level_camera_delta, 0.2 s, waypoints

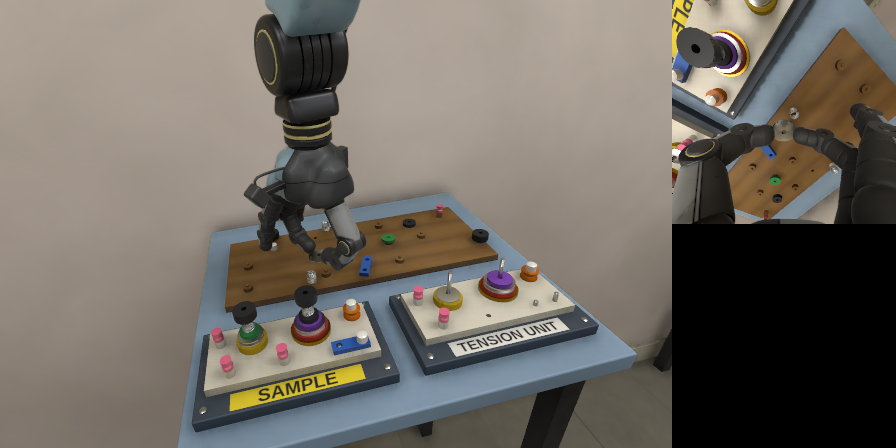R -50 313 455, -3 100 3, -72 -4 70, 22, tips 0 -24 158, 30 95 176, 0 21 160, -30 95 176. Base. Camera 382, -4 50 87, 100 8 0

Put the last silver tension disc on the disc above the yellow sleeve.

R549489480499500499485t500506497i500500499m500493496r500500500
